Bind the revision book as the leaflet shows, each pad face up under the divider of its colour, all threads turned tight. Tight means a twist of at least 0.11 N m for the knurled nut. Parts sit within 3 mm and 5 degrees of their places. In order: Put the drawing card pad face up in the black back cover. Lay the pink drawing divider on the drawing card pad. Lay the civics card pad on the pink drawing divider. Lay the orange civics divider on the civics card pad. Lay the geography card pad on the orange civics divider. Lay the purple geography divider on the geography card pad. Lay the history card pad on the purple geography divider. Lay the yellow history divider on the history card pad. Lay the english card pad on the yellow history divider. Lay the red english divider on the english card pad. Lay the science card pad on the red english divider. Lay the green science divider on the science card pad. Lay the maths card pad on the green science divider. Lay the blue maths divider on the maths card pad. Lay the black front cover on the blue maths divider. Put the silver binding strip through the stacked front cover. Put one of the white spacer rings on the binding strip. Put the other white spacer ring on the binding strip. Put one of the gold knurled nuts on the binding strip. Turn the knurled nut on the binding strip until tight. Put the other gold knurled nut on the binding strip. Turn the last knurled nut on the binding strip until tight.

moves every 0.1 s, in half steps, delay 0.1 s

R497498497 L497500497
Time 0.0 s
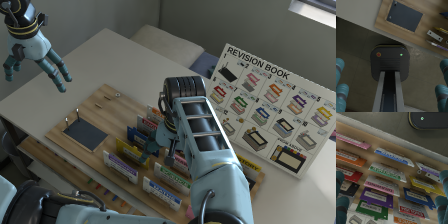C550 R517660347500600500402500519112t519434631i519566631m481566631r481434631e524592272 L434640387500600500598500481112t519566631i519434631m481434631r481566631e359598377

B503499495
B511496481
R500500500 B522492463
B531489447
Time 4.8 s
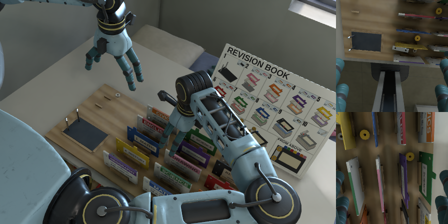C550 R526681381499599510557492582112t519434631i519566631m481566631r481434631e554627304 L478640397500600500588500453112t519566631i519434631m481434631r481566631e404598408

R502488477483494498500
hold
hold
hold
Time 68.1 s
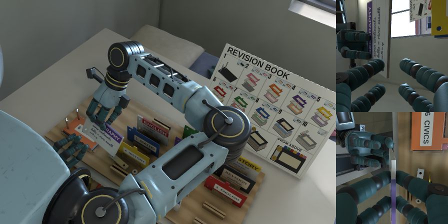C550 R468675384465591477552539576000t519494630i519508631m481508630r481494630e539624340 L452695378568452555524586545017t519517631i519483631m481484630r481517631e366684391

R464494541475508535500 L483480498531514488500e490484513
R464494541478506535500 L487486499522510491500e489488506
R466494539478506535500 Le492496500
R466496536480506533500 L497496497506502497500
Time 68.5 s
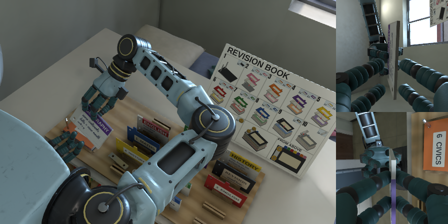C550 R461674392446577466544560567000t519494630i519508631m481508630r481494630e534631346 L449692378568439541534575557017t519517631i519483631m481484630r481517631e364681394

R472498529482506527500
R478498520486506520500
R488498510
R494498503497502506500i500463473m500467477r500531478
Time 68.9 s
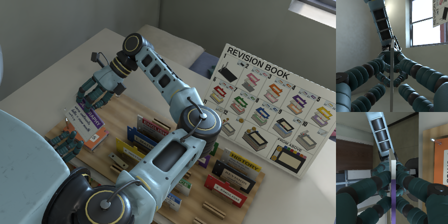C550 R456673397434564460536573558000t519494630i519508631m481508630r481494630e528637350 L449691378567438540535574558017t519517631i519483631m481484630r481517631e364681394

hold
hold
hold
L511490505
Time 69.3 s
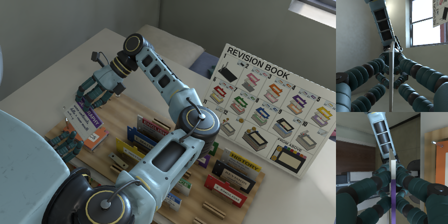C550 R456673397433563460535574558000t519494630i519508631m481508630r481494630e528638351 L449691378567438540535574558017t519517631i519483631m481484630r481517631e364681394

L521480509500498497500
L529474513
L524476512
L517484508
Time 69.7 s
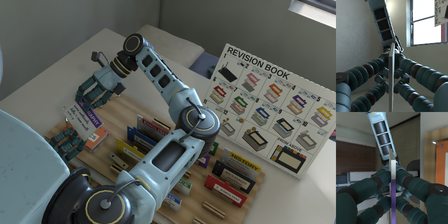C550 R456673397433563460535574558000t519494630i519508631m481508630r481494630e528638351 L453688380566437540535574558017t519517631i519483631m481484630r481517631e365681395

hold
L501496499
hold
hold
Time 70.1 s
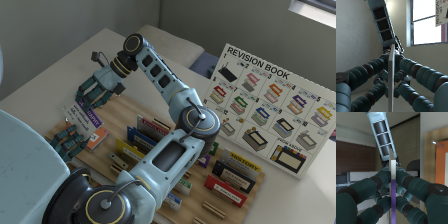C550 R456673397433563460535574558000t519494630i519508631m481508630r481494630e528638351 L454687381566437540535574558017t519517631i519483631m481484630r481517631e366680396

Lt500496500i500505500m500503500r500495500
hold
Ri500463472r500530479 Lt500496500m500503500r500495500
Lt500496500i500505500m500503501r500495500
Lt500496500i500505500m500503500r500495500
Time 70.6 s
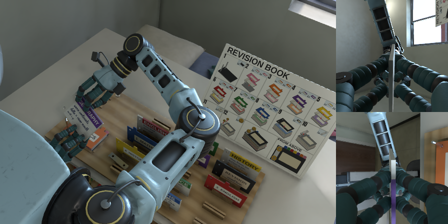C550 R456673397433563460535574558000t519494630i519508631m481508630r481494630e528638351 L454687381566437540535574558009t519513631i519488631m481487630r481512631e366680396

Lt500496500i500505500m500504500r500495500
Lt500496500i500502500m500505500r500495500
Lt500496501i500499500r500500499
Lt500497499i500508497m500505498r500493497
Lt500488494i500522489m500519490r500479489
Lt500480487i500534478m500531479r500468479
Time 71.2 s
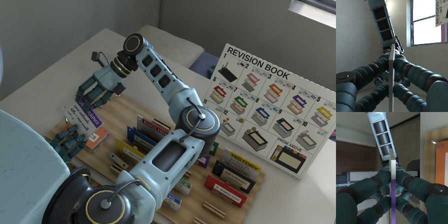C550 R456673397433563460535574558000t519494630i519508631m481508630r481494630e528638351 L454687380566437540535574558001t519508631i519490631m481490631r481508631e366680396

Lt500478485i500536474m500533476r500466475
Lt500479486
Li500535475r500467476
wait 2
Rt500512494i500479489m500482491r500516492
Rt500499500i500499500m500501500r500501500
Rt500498500i500502500m500502500r500498500
Rt500496500i500504500m500504500r500496500
Rt500493500i500507500m500507500r500492500
